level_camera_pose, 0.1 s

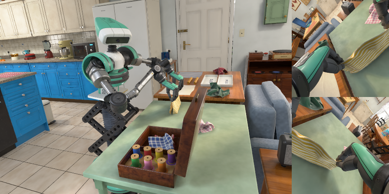R 138 451 1256, 0 100 -1, 96 0 -28, 0, tips 15 37 125, 22 48 125, 4 48 125, -12 47 122, -28 49 109. L 201 450 1447, -1 100 1, -90 -1 44, 0, tips 15 -37 125, 22 -50 126, 4 -49 126, -12 -47 122, -27 -49 109. Base. Camera 564, -3 32 95, 100 9 0
R535613564500600499596500472000t500500500i500500500m500500500r500500500l500500500 L550612612499600501410499544000t500500500i500500500m500500500r500500500l500500500 B500500500

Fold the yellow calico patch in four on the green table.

R537608563499600499596500471000t501513496i499492497m500497499r500501500 L554608610499600501411499545000t501486495i499508497m500505498r500499500
